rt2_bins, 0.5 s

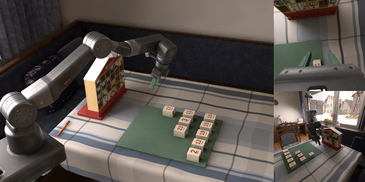R 770 -112 167, -11 31 -94, 95 32 0, 55. Base. Camera -463 -1225 1134, 60 61 -52, 69 -72 -5

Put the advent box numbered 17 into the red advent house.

0 132 65 76 104 119 128 128 128 128 128
